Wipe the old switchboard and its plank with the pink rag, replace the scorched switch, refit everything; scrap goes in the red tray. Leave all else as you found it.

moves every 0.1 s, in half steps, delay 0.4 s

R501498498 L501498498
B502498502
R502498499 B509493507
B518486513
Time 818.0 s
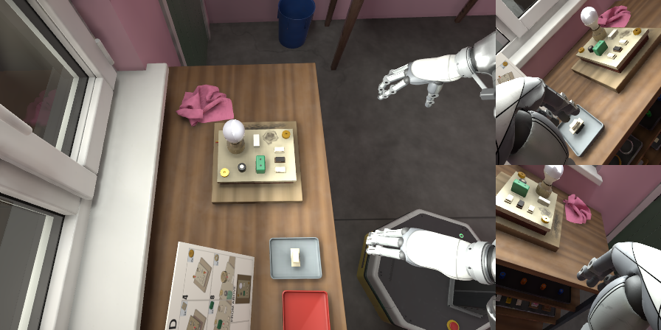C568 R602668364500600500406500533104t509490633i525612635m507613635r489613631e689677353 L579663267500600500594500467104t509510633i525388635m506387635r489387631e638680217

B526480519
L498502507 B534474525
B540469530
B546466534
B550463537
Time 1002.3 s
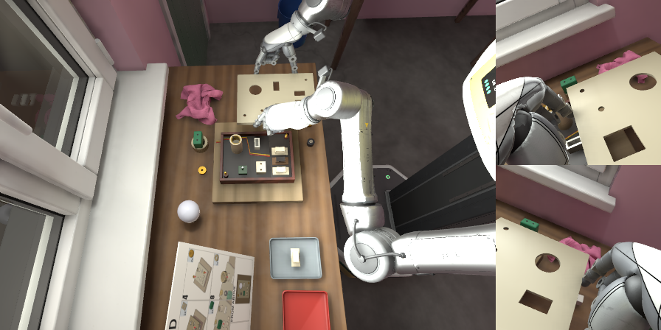C568 R517682401499597475400501505071t509489632i516606636m507547580r489544571e583581469 L518681356500597525600498507073t509509633i516387634m507453580r489457571e567665264

R535510569t501504501 L533506584e465454558
R533520563 L532518580e468454555
R530534554 L531532570e475458551
R523550535i504493502 L521546552i504500501e478462538
R516562518i504493502 L514558533e478468525
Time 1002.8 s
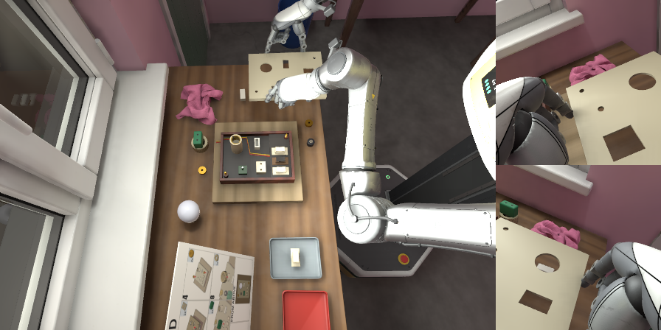C568 R527684424500597475400501505069t509491632i516606636m507547580r489544571e604576475 L528684380500597525600498507073t509509633i516387634m507453580r489457571e562659284

R509570502 L507564519e479472514
R506572492e502580501 L505566509i504501501e481472512
R505566488 L504564505e483472513
R505562488 L503558503e490480517
R504546486 L501542504e500494515
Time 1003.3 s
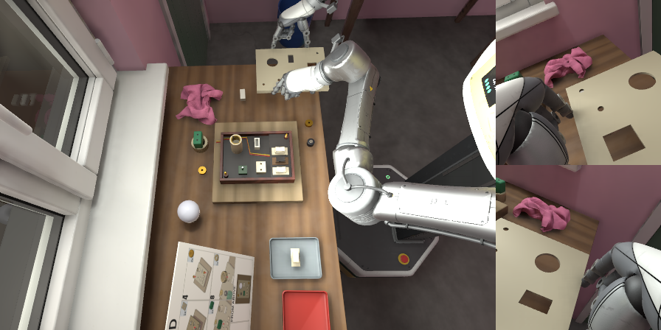C568 R531696436500597475400501504070t509490632i516605636m507547580r489544571e609584477 L532696392500597525600498507073t509509633i516387634m507453580r489457571e557651291

R505530488 L501526504e508502512
R504512493 L502512499e506504505
R504504501 L504500493e501502498
R502498506 L502498487e498502492
R503498510t500499500 L502498485e497500490
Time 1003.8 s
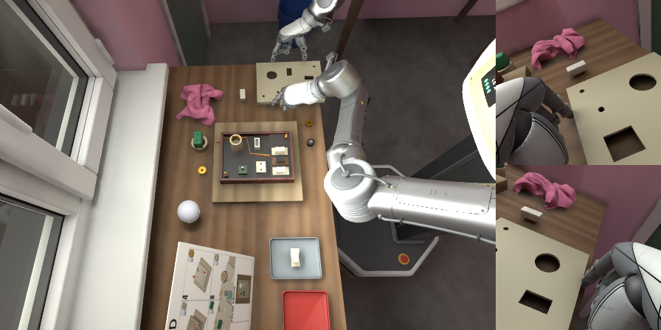C568 R531712436500597474400501505070t509490632i516605636m507547580r489544571e610601477 L532712392500597525600498507073t509509632i516388634m507453580r489457571e553646293

R502498508t500497500 L500498487t500501500
Ri498508499 Lt500503500i498500500
Rt500498500i497512497 Lt500504500i497500500
Ri496512497
Li498499500
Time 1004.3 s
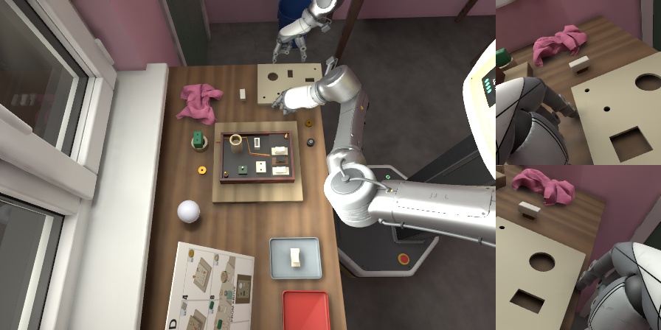C568 R531713438501597474400502504064t509493633i520598638m507547580r489544571e613605477 L532713389500597526600498507070t509506633i520388635m507453580r489457571e553647291

hold
R501496498
L504498499
R501496496
hold
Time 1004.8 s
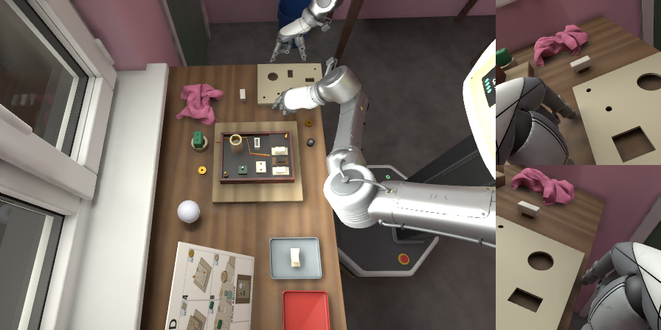C568 R531713438501597474400502504073t509490633i516610635m507547580r489544571e613605477 L532713389500597526600498507073t509510633i517389635m507453580r489457571e553647290

hold
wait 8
L499458488t500497501i500506502
L497422474498500501500t501493501i500510502e461460480
L490426445492500500500t502490501i500512501e452450464
L483448420487500500500t502489500i500511500e456456448
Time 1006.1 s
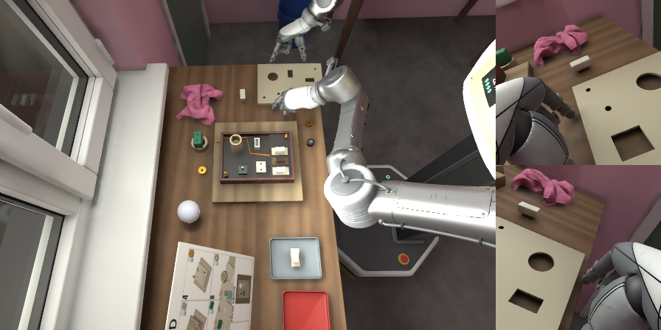C568 R531713438501597474400502504073t509490633i516611635m507547580r489544571e613605477 L532713389500597526600498507074t509510633i516388634m507453580r489457571e553647290

L479460406485500500500t502491499i500509499e457454438
L478464402485500500500t502491500i500509500e462456432
L480466402485500498500t502491500i500510500e469460430
L480466402485500498500t502490500i500511500e475462428
L480466402485500500500t502489500i500505500e479460429
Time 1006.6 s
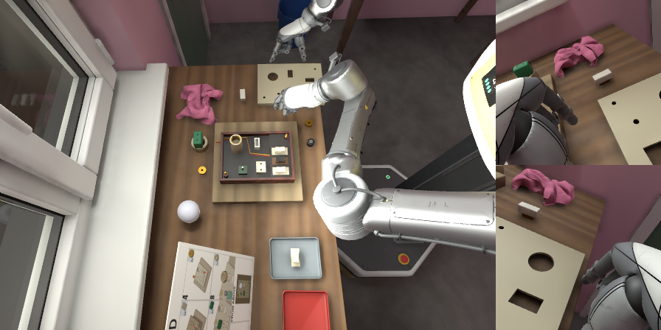C568 R531713438501597474400502504073t509490633i516611635m507547580r489544571e613605477 L530699378500598521600499507057t510500634i516401636m507453580r489457571e545639281

L480466402485500500500t501491500i500504500e485462427
L479466400485500500500t500498500i500503500e488458429
L480468408485500500500t500499500
L487478441t500499500
L496490478496500499500t500502500
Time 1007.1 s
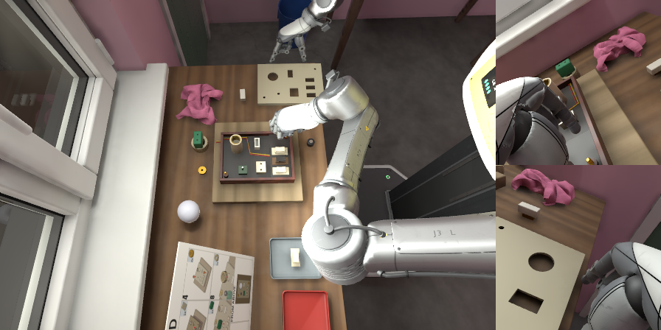C568 R531713438501597474400502504073t509490633i516611635m507547580r489544571e613605477 L524691352500600510600500507035t513486634i516416635m507453580r489457571e537628261

Lt500493499i501509499m500500499r500500499
Lt500499500i500501500m500500499r500500501
L501506498t500495500i500504500r500499500
R501496498 L501536496t500501500i499496500m500500501r500500501
L501566496498500499500t500501500e512532507
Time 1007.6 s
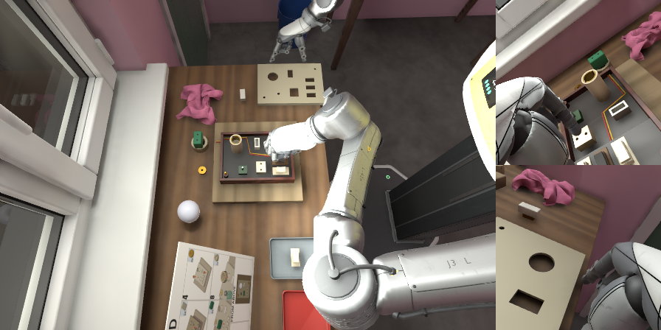C568 R531713438501597474400502504073t509490633i516611635m507547580r489544571e613605477 L520684334500600501600500506030t513482634i516418635m507453580r489457571e535621247

L501564498e511530509
L502544499e508520506
L503520497
L503504497
hold
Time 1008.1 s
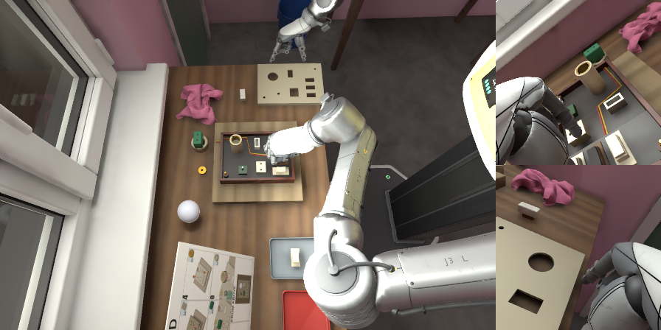C568 R531713438500597474400502504073t509490633i516611635m507547580r489544571e613605477 L520692334500600499600500506026t514479634i516420635m507453580r489456572e537625248

Lt500499500i500501500
Lt501496500i500504500
L501502498t501493500i500508500
Lt502489501i500510501
Li501511500
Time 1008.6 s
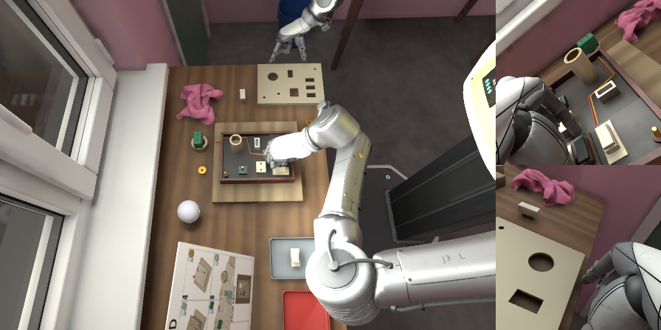C568 R531713438500597474400502504073t509490633i516611635m507547580r489544571e613605477 L520698334501600499600499506027t514479634i516419635m507453581r489457572e538627249

Lt502488500i500508500
Li500500499
Lt500492498i501510498m500500499r500500499
Lt501482494i503520494m500500497r500500497
Lt503473490i505530489
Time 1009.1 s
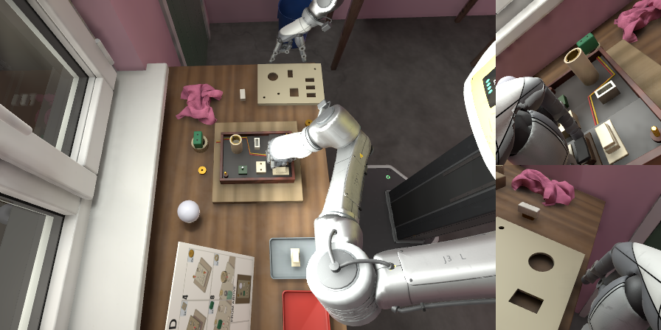C568 R531713438500597474400502504073t509490633i516611635m507547580r489544571e613605477 L520698334501600499600499506015t515472635i516429636m507453580r489457572e538627249

Lt502472490i505530488m500500496r500500497
Lt503471490i505530488m500500497r500500497
Lt503471490m500500497r500500497
Lt503471490m500500497r500500497
Lt503472490m500500497r500500497
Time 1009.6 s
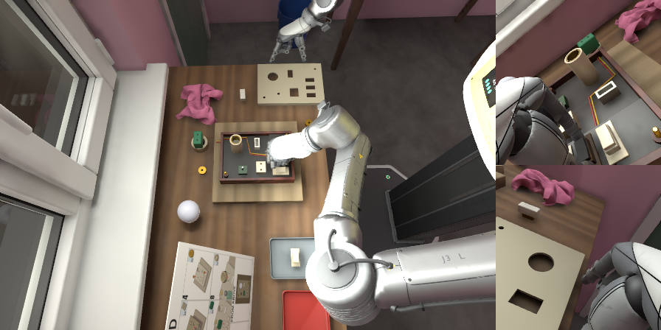C568 R531713438500597474400502504073t509490633i516611635m507547580r489544571e613605477 L520698334500600499600500506013t515470634i516430636m507453578r489457569e538628249

L502498501t504471490m500500497r500499497
L502486501t504471490m500500497r500499497
L502472501
L502462501m500500497r500499498
L503458497
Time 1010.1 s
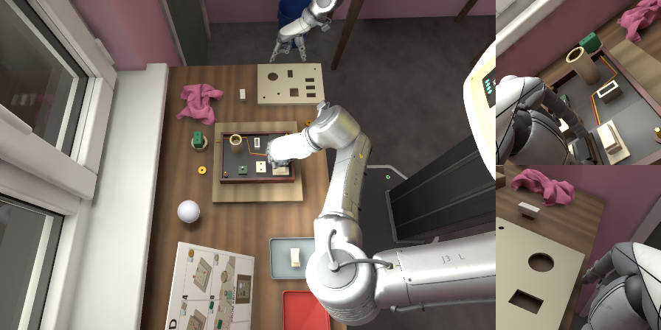C568 R531713438500597474400502504073t509490633i516611635m507547580r489544571e613605477 L520698333500600499600500508012t515470634i523431636m507453573r489456565e538628249

L505450474t506470489m500499498r500499498e492468471
L507450444e496460443
L506470413500502500500t508470489i497528488m500499499r500499499e509468416
L509496393t508471489e525480399
L511510386500502500500t508471490i499528488e536484394
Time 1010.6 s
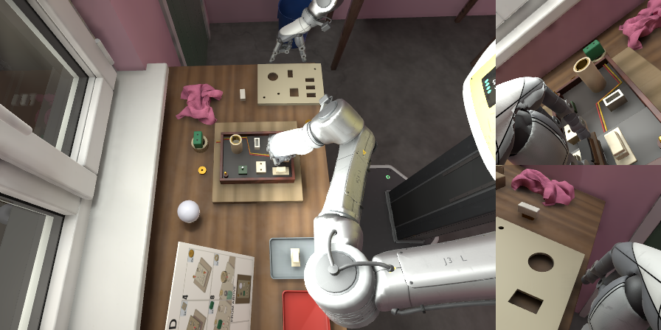C568 R531713438500597474400502504073t509490633i516611635m507547580r489544571e613605477 L520691333500600499600500507011t515470634i525433636m507453569r489455561e537625248

L511512388t509471490i505526490e543482396
L511516388t509471489e550480398
L510514391t509471489i502528488e556476400
L509514389499502498500t509471489e564472404
L511516388t509471490e567468410
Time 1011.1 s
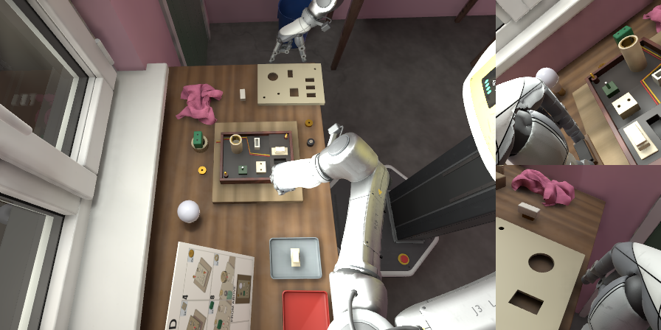C568 R531713438501597474400502504073t509490633i516611635m507547580r489544571e613605477 L522687308500600500600500505012t515470634i518432636m507452568r489454560e541618225

L511516388t509471490i504527489e571464415
L509514389t509471489e575460420
L509514389500502500500t509471489e577460430
L511514388t509471490e578458438
L509514387t509471490i503528489e578456444
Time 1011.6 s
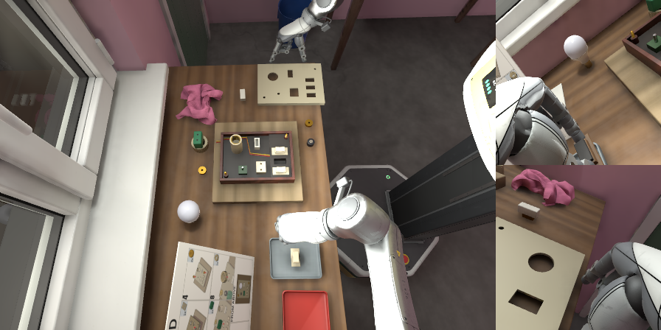C568 R531713438501597474400502504073t509490633i516611635m507547580r489544571e613605477 L524691278501600499600499504012t515470634i517432636m507452568r489454560e558611198

L509514389t509471490e576460453
L511516388501502502500t509471490e574460460
L509514389t509471490i504527489e568462468
L509514389t509471490e562468476
L510512397t510471489e555468480
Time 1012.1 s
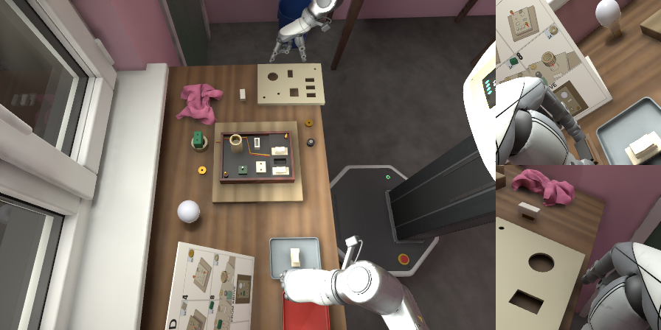C568 R531713438501597474400502504073t509490633i516611635m507547580r489544571e613605477 L527695248501600499600499503012t515470634i517431636m507452568r489454560e579600180

L508508435502500499500t509471489
Lt509471489
Lt509472490
L501498502498500501500t509472490
Lt509472490
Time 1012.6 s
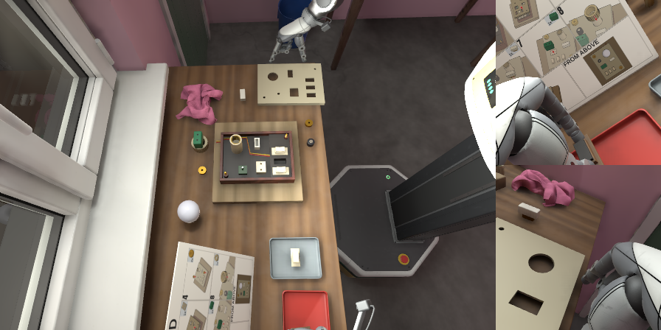C568 R531713438501597474400502504073t509490633i516611635m507547580r489544571e613605476 L529700220500600499600500502012t515470634i516431636m507452568r489454560e596590172

Lt509472490
Lt509472490
Lt509472490
L501500502t509472490
Lt509472490
Lt509472490
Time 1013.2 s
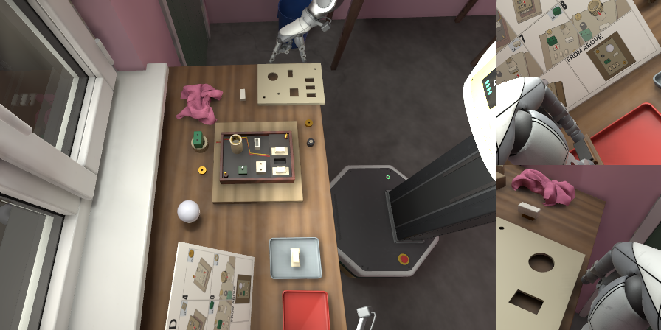C568 R531713438501597474400502504073t509490633i516611635m507547580r489544571e613605477 L529700219500600499600500501012t515470634i516431636m507452568r489454560e598590171

Lt509472490
Lt509472490
Lt509472490
L503494518t509472490
L505484553502500499500t509472490
L505498561t509472490
L503538541t509472490
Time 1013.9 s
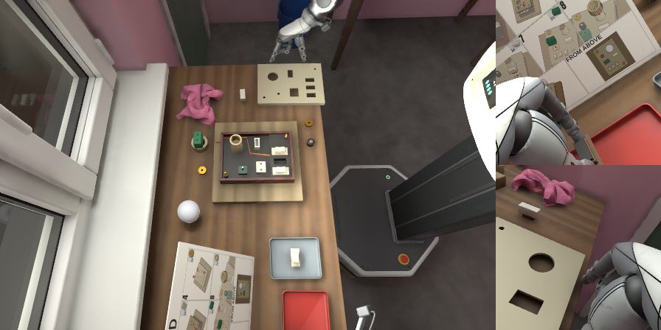C568 R531713438500597474400502504073t509490633i516611635m507547580r489544571e613605477 L529700219500600499600500501012t515470634i517431636m507452568r489454560e598590171

L503556518t509472490
L503542503t509472490i505528489e486532508
L504518499t505485496i502515495e491512505
Lt500501500i497501499
Li489499499
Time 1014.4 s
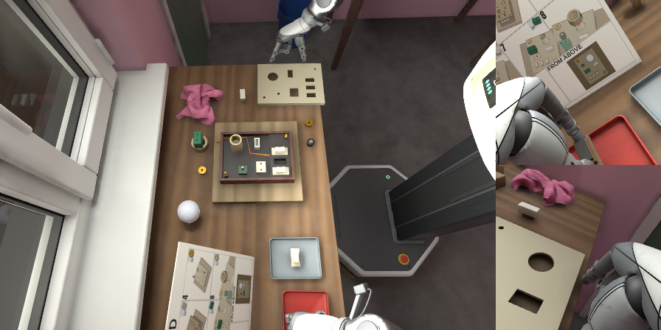C568 R531713438501597474400502504073t509490633i516611635m507547580r489544571e613605477 L530704230501600500600499501012t515470634i517431636m507452568r489454560e593595173

R500498500 Lt500502500i497501499
Lt500501500i499501500
Li499500500
Lt499504500i499495500m500500501
Lt499507500i499490500m500501506r500502505
